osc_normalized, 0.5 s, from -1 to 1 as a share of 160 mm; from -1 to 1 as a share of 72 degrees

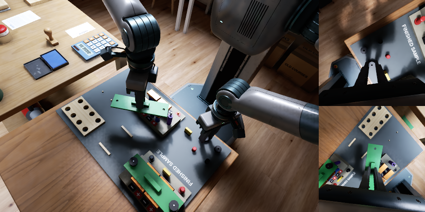R 589 -20 148, 0 0 -100, -79 -61 0, 13. L 449 190 25, 0 0 -100, 95 -31 0, 23. Camera 825 264 662, -44 -37 -82, -73 68 8

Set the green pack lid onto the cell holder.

[-0.263, 0.002, 0.028, 0.000, 0.004, -0.275, 1.00, 0.000, 0.000, 0.000, 0.000, 0.000, 0.000, 1.00]
